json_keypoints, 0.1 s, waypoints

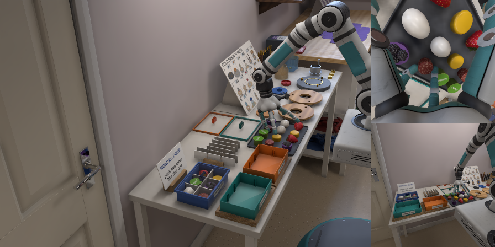R 475 -60 40, -24 5 -97, 20 98 0, 157, tips 0 -119 127, 112 -37 129, 68 94 130, -11 23 156, -43 -14 146. Base. Camera -2 1631 988, 43 -77 -47, -89 -46 -6
{"arm": {"points": [503.3, -65.6, 156.0, 457.4, -146.8, 39.6, 492.0, 27.0, 39.7], "thumb": [0.0, -118.5, 127.0], "index": [111.5, -36.5, 129.2], "middle": [68.1, 93.7, 130.2], "ring": [-11.1, 23.1, 155.5], "little": [-42.8, -13.7, 146.3]}, "base": [0.0, 0.0, 0.000]}

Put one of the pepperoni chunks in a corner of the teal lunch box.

{"arm": {"points": [502.6, -66.0, 156.8, 458.2, -147.2, 39.9, 491.7, 26.6, 40.4], "thumb": [0.0, -118.8, 127.0], "index": [111.7, -36.5, 129.1], "middle": [69.0, 94.3, 129.1], "ring": [-12.1, 21.6, 155.3], "little": [-41.0, -11.0, 146.3]}, "base": [-0.4, -0.2, -0.001]}
